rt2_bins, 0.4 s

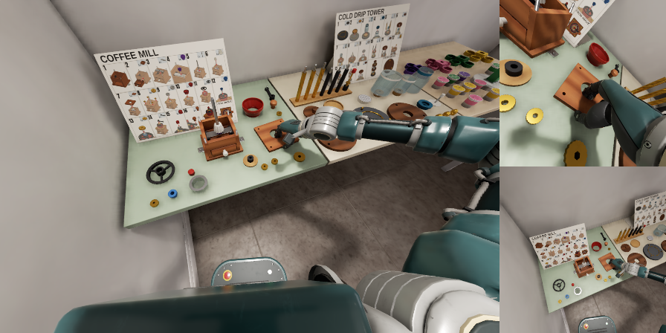R 539 -171 15, 4 2 -100, 91 40 5, 39, tips 19 39 124, 21 94 127, 3 92 125, -10 40 66, -21 39 60. Base. Camera 122 -9 515, 54 -3 -84, -7 -100 0

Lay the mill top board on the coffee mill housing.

0 127 142 169 130 128 126 192 128 128 128 128 128 128 128 128 128 128 128 128 128 128 128 128 128 128
